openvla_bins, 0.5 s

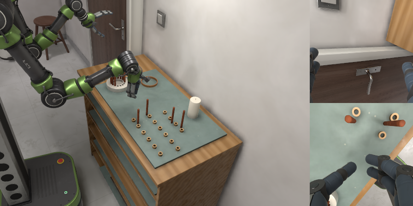R -105 -48 1357, -6 77 63, -37 57 -73, 14, tips 0 -16 146, 12 15 147, -12 15 147. L -297 -479 1613, 74 0 67, -37 84 40, 126, tips 0 75 145, 12 -74 147, -12 -74 147. Base. Camera 1825, 6 -77 -63

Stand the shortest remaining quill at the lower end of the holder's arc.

140 165 97 129 128 128 29 128 128 128 128 128 128 128 128 128 128 128 128 128 128 128 255 128 128 128 128 128 128 128 128 128 128 128 128
